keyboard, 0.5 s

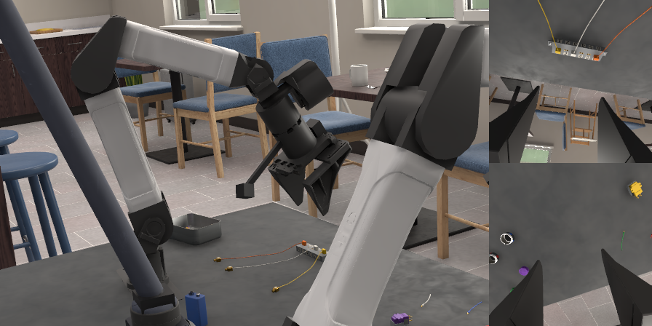R 326 356 844, -9 99 -4, -28 2 96, 75. L 76 385 1340, 44 86 26, -49 -2 87, 75. Camera 480, -2 22 98, 100 9 0

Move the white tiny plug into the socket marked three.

esc
